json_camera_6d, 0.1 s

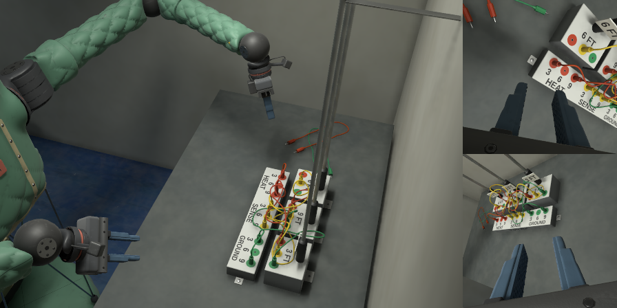R -210 201 1167, 74 17 66, 5 95 -30, 31. L 119 -125 1668, 25 89 39, 4 39 -92, 30. Base. Camera 1249, 1 -74 -68
{"right": {"position": [-0.210, 0.201, 1.167], "rotation": [0.675, -0.253, -0.693, 0.051, 0.953, -0.298], "gripper": 0.031}, "left": {"position": [0.119, -0.125, 1.668], "rotation": [0.969, -0.241, -0.062, 0.039, 0.394, -0.918], "gripper": 0.030}, "base": [0.000, 0.000, 0.000]}

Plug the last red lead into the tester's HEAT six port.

{"right": {"position": [-0.210, 0.202, 1.167], "rotation": [0.674, -0.253, -0.694, 0.051, 0.953, -0.298], "gripper": 0.031}, "left": {"position": [0.148, -0.144, 1.693], "rotation": [0.982, -0.169, 0.088, 0.149, 0.387, -0.910], "gripper": 0.030}, "base": [0.000, 0.000, 0.000]}
